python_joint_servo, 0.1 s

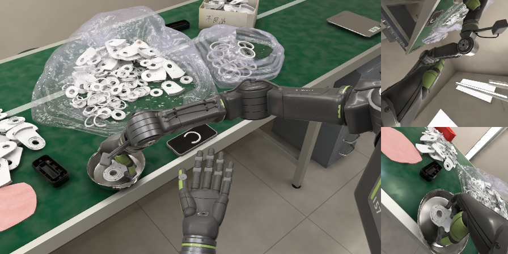R joints 66 31 -64 74 32 -82 69, 642 -250 15, 1 -1 -100, 85 -53 1, 32, tips 14 14 111, 15 79 111, 6 43 69, -10 41 61, -21 40 55. L joints 28 14 -37 103 130 -42 112, 424 -81 258, 11 -47 88, 15 88 45, 28, tips 56 -104 74, 26 -141 100, 5 -153 102, -17 -144 97, -39 -123 85. Torso joints 286. Camera 381 359 725, 8 -75 -66, -99 -11 0
right.servo_j([1.150, 0.543, -1.121, 1.296, 0.552, -1.439, 1.213])
right.gripper.move(0.032)
right.move_thumb(0.014, 0.014, 0.111)
right.move_index(0.015, 0.079, 0.111)
right.move_middle(0.006, 0.043, 0.069)
right.move_ring(-0.010, 0.041, 0.061)
right.move_little(-0.021, 0.040, 0.055)
left.servo_j([0.480, 0.238, -0.639, 1.801, 2.263, -0.729, 1.952])
left.gripper.move(0.028)
left.move_thumb(0.056, -0.104, 0.074)
left.move_index(0.026, -0.141, 0.100)
left.move_middle(0.005, -0.153, 0.102)
left.move_ring(-0.017, -0.144, 0.097)
left.move_little(-0.039, -0.123, 0.085)
torso.move(0.286)

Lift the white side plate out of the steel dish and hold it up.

right.servo_j([1.146, 0.544, -1.123, 1.297, 0.550, -1.436, 1.216])
right.gripper.move(0.029)
right.move_thumb(0.015, 0.015, 0.109)
right.move_index(0.015, 0.078, 0.108)
right.move_middle(0.006, 0.043, 0.075)
right.move_ring(-0.010, 0.040, 0.066)
right.move_little(-0.021, 0.039, 0.059)
left.servo_j([0.480, 0.239, -0.640, 1.803, 2.263, -0.728, 1.953])
left.move_index(0.027, -0.143, 0.097)
